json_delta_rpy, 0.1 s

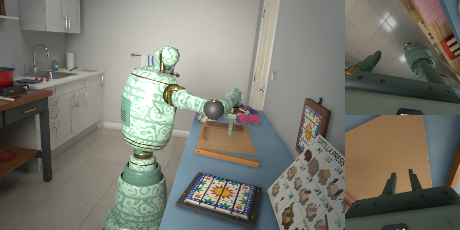R 366 -399 82, -1 -1 -100, -66 -75 1, 33. L 320 340 166, 0 0 -100, 0 -100 0, 110. Base. Camera -612 -1573 569, 44 86 -26, 90 -44 7

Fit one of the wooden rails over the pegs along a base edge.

{"right": {"position": {"x": 15.7, "y": 17.3, "z": -0.1}, "rotation": {"roll": -0.1, "pitch": 0.1, "yaw": 0.2}}}
